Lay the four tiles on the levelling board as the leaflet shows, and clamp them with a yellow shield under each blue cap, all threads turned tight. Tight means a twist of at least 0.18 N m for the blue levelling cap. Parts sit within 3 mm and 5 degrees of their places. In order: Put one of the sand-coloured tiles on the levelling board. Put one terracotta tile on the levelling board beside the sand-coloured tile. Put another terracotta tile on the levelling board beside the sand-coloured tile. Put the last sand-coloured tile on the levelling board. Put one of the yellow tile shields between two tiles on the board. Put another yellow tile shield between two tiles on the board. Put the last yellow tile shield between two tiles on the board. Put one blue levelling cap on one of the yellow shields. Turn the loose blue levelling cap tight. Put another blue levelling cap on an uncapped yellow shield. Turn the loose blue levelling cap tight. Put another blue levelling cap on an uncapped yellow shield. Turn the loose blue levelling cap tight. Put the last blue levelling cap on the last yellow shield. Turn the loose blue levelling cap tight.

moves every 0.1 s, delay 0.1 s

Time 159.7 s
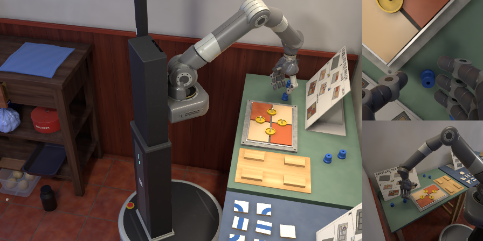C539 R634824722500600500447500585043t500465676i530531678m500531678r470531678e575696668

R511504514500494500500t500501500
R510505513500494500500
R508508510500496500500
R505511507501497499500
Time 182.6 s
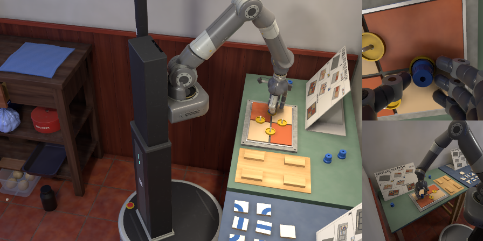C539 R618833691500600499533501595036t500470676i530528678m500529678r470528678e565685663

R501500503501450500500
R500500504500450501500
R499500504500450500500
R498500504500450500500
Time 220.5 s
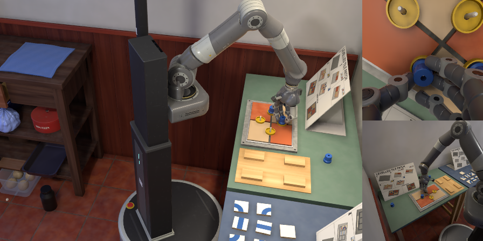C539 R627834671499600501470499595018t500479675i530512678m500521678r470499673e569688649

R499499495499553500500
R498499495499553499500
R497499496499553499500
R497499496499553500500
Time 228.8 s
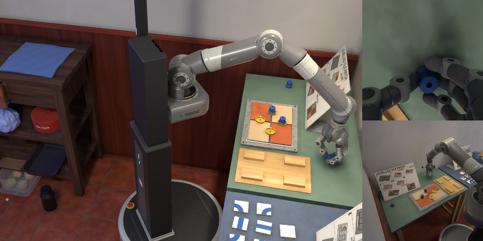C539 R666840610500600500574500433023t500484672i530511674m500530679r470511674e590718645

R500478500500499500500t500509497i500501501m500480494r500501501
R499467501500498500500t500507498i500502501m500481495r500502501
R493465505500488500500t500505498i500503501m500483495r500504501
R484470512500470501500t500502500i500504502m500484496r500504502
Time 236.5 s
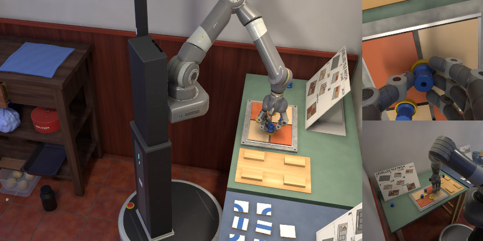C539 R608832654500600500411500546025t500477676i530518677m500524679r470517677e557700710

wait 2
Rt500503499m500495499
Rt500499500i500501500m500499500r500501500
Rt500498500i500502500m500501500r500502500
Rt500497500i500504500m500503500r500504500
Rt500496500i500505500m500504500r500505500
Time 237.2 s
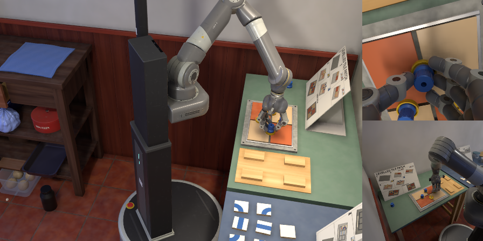C539 R608832654500600501412500547027t500476676i530517677m500525679r470517677e557701710

Rt500494500i500508501m500506500r500509501
Ri500508501m500502499r500508501
Rr500506501
hold
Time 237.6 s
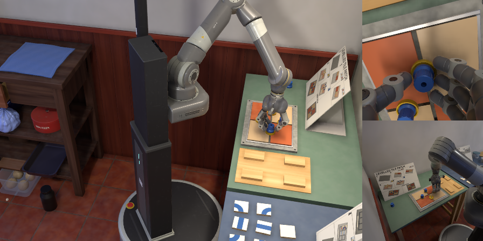C539 R608832654500600501411500547037t500470676i530525678m500530679r470525678e557701710

Rm500499500r500502500
R500500500500488500500i500501500
R499500500500467500500
R499500499500454500500
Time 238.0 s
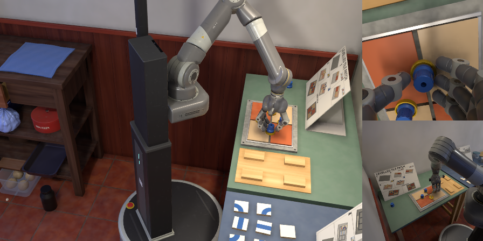C539 R608832654500600501408500540037t500469676i530528678m500529678r470528678e557700709

R500500500500450500500
R500499500500449500500
R499499500500449500500
R499500500500449500500
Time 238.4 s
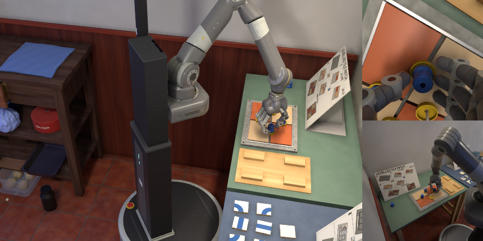C539 R608832654500600501406500466037t500469676i530528678m500529678r470528678e557692699

R500500499500449500500
R500499499500450499500
R500499500500450499500
R500500500500449500500
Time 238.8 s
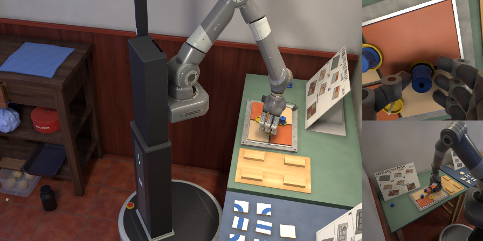C539 R608832653500600500458500409037t500469676i530528678m500529678r470528678e557685687

R501500500500449501500
R501500500500450500500
R500499500501450500500
R500500500501450500500
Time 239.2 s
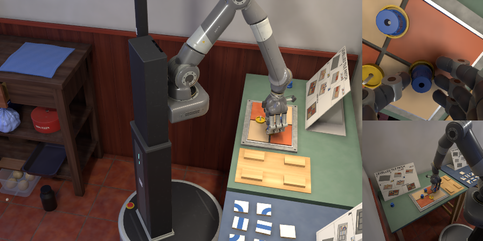C539 R608832654500600500535500406037t500469676i530528678m500529678r470528678e557682677

R501500500500450500500
R500500500500449500500
R500500501500449500500
R500500500500450500500
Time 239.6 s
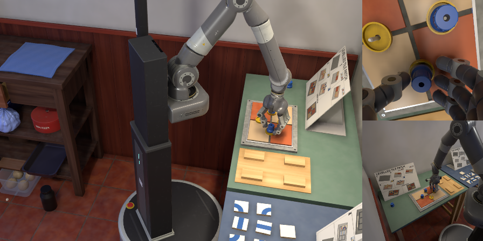C539 R608832654500600500591500459037t500469676i530528678m500529678r470528678e557679668

R500500500500450500500
R500500500501450500500
R500499500501450500500
R500499500500449500500
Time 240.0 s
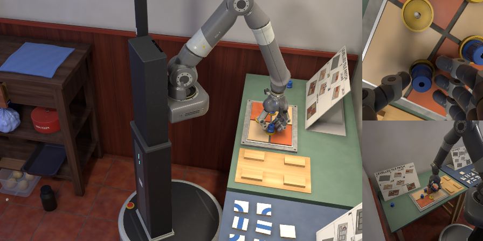C539 R608832654500600500593500536037t500469676i530528678m500529678r470528678e557679659

R499500501500449500500
R499500501500450500500
R500500500500450500500
R500500500500449500500
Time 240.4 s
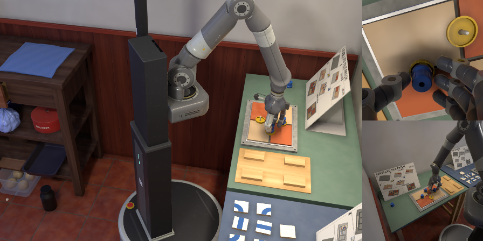C539 R608832654500600500540500592037t500469676i530528678m500529678r470528678e557678651

R499500500500449500500
R499500499500450500500
R499500499500450500500
R499501500500450500500
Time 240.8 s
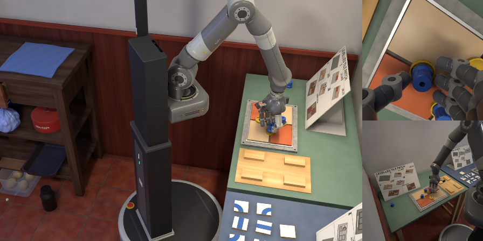C539 R608832654500600500462500593037t500469676i530528678m500529678r470528678e557679644

R500501500501450500500
R500500500501450500500
R500499499500449500500
R499500500500461500500
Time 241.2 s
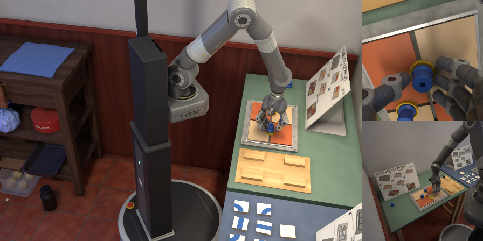C539 R608832654500600501408500539037t500469676i530528678m500529678r470528678e557680635

R500500500500482500500
R500500500
hold
hold
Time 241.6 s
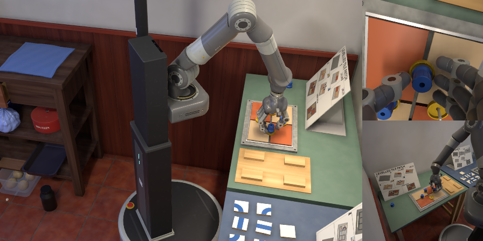C539 R608832654500600500400500504037t500469676i530528678m500529678r470528678e557681632

Rt500506500i500495500m500494500r500495500
hold
Rt500506500i500495500m500494500
Rt500506500i500495500m500495500r500495500
Rt500501499i500496500m500499499
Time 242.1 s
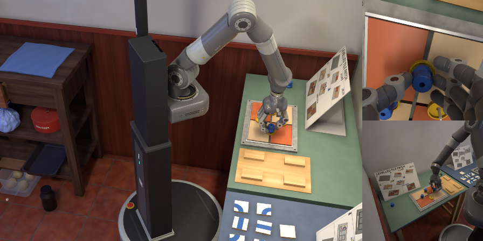C539 R608832654500600500400500504027t500473676i530524678m500524678r470524678e557681632

Rt500510496i500496499m500494498r500496499
Rt500519492i500493497m500490496r500493497
Rt500522491i500492497m500488496r500492497
R499500500500512500500t500520492r500494498
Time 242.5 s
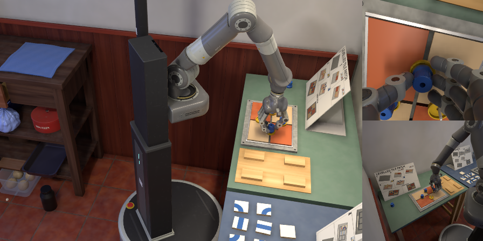C539 R608832654500600500400500504025t500476676i530519677m500523678r470519677e557681632

R498499500500533500500t500519493m500485496
R498499501500547500500t500517494m500485496e499494520
R498499501500551500500t500515494m500486496
R499499501500551500500t500514495i500501500r500501500
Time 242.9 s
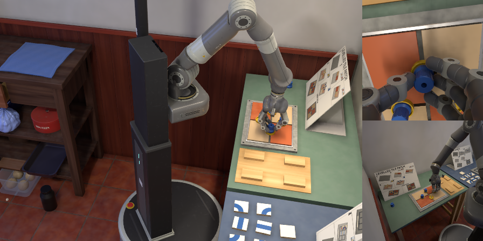C539 R608832654500600500411500545024t500478675i530513675m500524679r470513675e557680636

R499499501500551500500t500512496i500502501m500487496r500502501
R499499501499551500500t500511496
R500499501499551500500i500502501m500488496r500502501
R500499501499551500500t500510496
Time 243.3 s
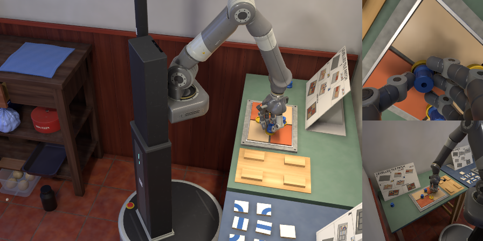C539 R608832653500600500468500595024t500477675i530514676m500524679r470515676e557679644

R500499501500551499500t500510497m500489497r500502501
R500499501500551499500t500509497i500502500
R500499501499551500500r500501500
R501499501499551500500t500510497i500501500m500488497
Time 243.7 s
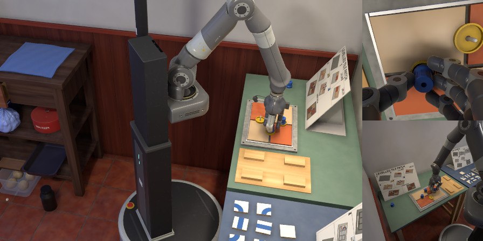C539 R607833654500600500545500589024t500477676i530515676m500524679r470516677e557678651

R501499500500551500500i500499500
R501499500500550500500
R501500500500550500500
R501499500500550500500
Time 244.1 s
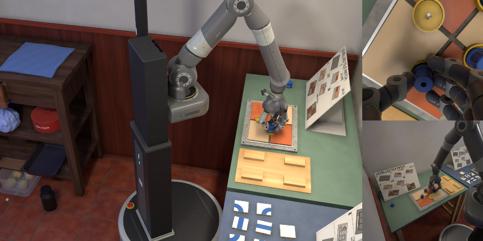C539 R607833654500600500595500531024t500477676i530516676m500524679r470517676e557679659

R501499500500550500500i500501500
R501500500499550500500t500510497m500489497
R500500500499550500500t500509497
R501499500500551500500
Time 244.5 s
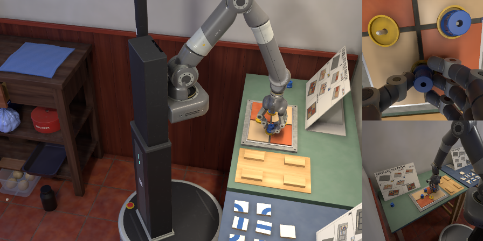C539 R608833654500600500589500455024t500476676i530516676m500524679r470517676e557680668

R501500500500551500500e500506523
R500500500500550500500
R500499500500550500500m500490497
R500500499500550500500
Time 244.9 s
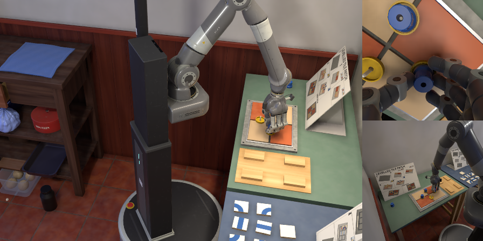C539 R608833654500600500531500405024t500476676i530516676m500524679r470517676e557682677

R500500499500550500500
R500500500500550500500
R500500500500550501500t500508498i500501501r500501501
R500500500500550501500
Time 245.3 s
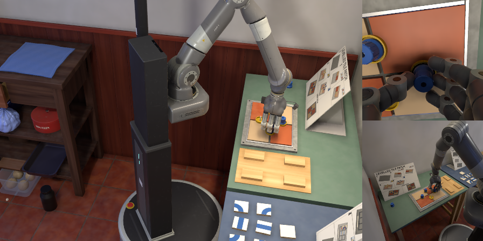C539 R608833654500600501455500411024t500477676i530516676m500524679r470517676e557686687

R500500500500551500500
R500500500499551500500t500507497m500491497
R500500500499550500500t500506498r500501500
R500500500500550500500t500505498i500501500m500492497
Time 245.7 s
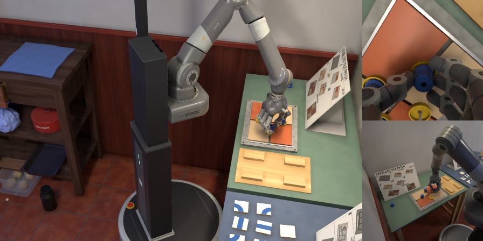C539 R608833654500600500405500469025t500477676i530517677m500524679r470518677e557692699

R500500500500550500500
R500500500500538500500m500491497
R500500500500518500500t500506498m500490497
Rt500507498i500499500m500489497r500499500
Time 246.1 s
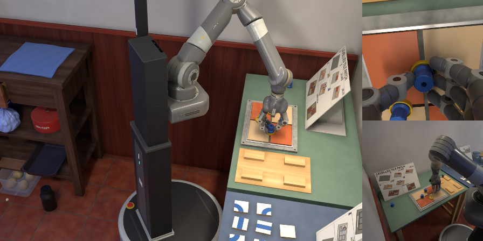C539 R608833654500600500408500538025t500477676i530518677m500525679r470519677e557700709

R500499500t500508497
Ri500498500
Rt500504499i500499500m500494499
Rt500499500i500501500m500500499r500501500
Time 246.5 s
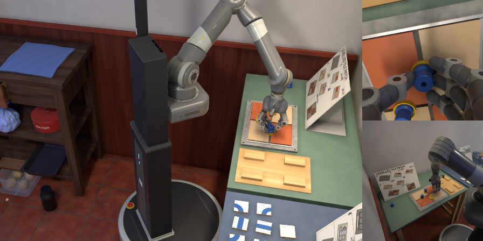C539 R608833654500600500409500542025t500477676i530517677m500524679r470518677e557701710

Rt500498500i500503500m500501500r500502500
Rt500497500i500505500m500503500r500504500
Rt500496500i500505500m500504500r500505500
R500500500t500494499i500508500m500506499r500507500
Ri500507501m500502500r500507501
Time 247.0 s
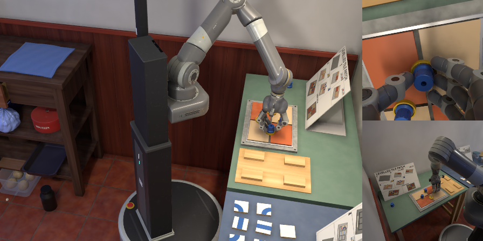C539 R608833654500600501409500541031t500474676i530521677m500527679r470521677e557701710

Rm500500499
Rt500499500
hold
R500500500500488500500i500501500r500501500
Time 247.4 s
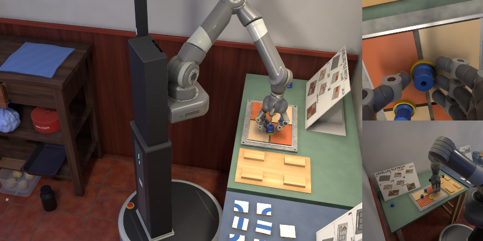C539 R608833654500600500409500541037t500469676i530527678m500529678r470528678e557701710

R500500500500468500500
R500500501500454500500
R499500501500450499500
R499499501500450500500
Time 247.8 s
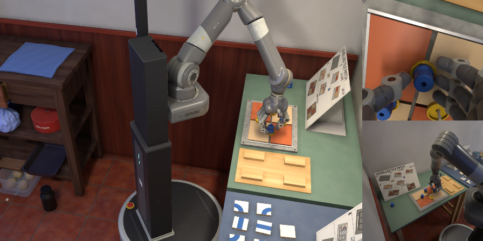C539 R608833654500600500401500490037t500469676i530528678m500529678r470528678e557696704

R499499501500449500500
R499500501501450500500
R498500500501450500500
R498499499500450500500
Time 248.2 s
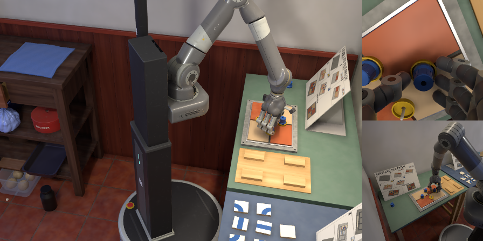C539 R608833654500600501437500423037t500469676i530528678m500529678r470528678e557688693

R498499499500450500500
R498500499500450500500
R499500498500450500500
R500500498500450500500
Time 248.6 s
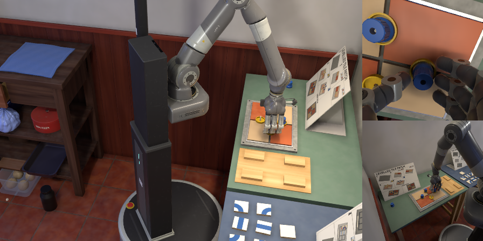C539 R607833654500600500510500401037t500469676i530528678m500529678r470528678e557683682

R500500498500450500500
R500500498500450501500
R501499498501450501500
R502500498501450500500
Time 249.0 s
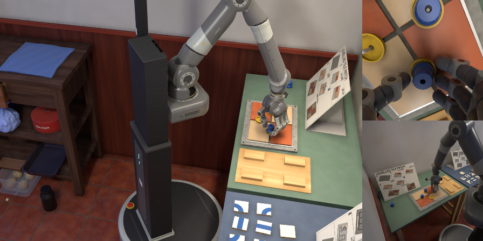C539 R607833653499600499577500437037t500469676i530528678m500529678r470528678e557681672

R502500498500450500500
R502500499500450500500
R503500500500450500500
R503500499500450500500
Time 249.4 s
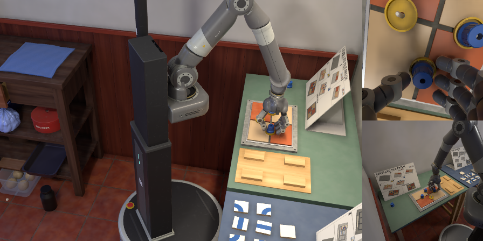C539 R608833652500600499600500510037t500469676i530528678m500529678r470528678e558679663

R503499500501450500500
R503499501501450500500
R503500502500450500500
R502501503500450500500
